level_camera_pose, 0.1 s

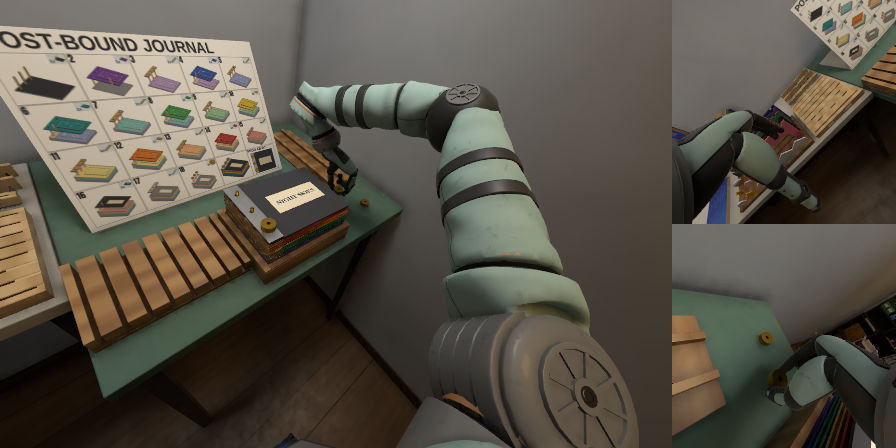R 89 362 493, 0 100 0, 94 0 -35, 10, tips 13 24 104, 12 56 105, 5 37 55. L -384 176 -75, 0 100 0, 68 0 -73, 81, tips 13 10 103, 18 -89 104, 3 -90 105. Base. Head -44 32. Camera 409, 16 69 70, 97 -22 0
R522590373500600500594500465010t500500500i500500500m500500500 L404544231500600500568500427081t500500500i500500500m500500500 B500500500 E500500

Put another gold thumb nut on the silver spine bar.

R521580371500600500600500505000t501512497i502487496m500500499
